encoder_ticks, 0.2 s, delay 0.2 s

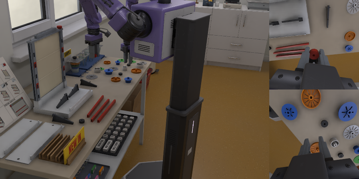R joints 124 -16 -12 110 -133 27 38, 444 -260 863, 0 0 -100, 100 0 0, 27. L joints 135 16 38 114 -39 -54 79, 426 88 997, 0 -1 -100, 3 -100 1, 27. Torso joints 822. Base. Camera -675 1284 1521, 52 -75 -41, -82 -58 3
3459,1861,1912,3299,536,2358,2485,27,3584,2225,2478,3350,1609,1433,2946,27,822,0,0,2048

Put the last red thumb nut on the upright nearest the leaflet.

3458,1861,1912,3298,537,2358,2485,27,3792,2338,2328,3370,1779,1321,3141,17,822,0,0,2048
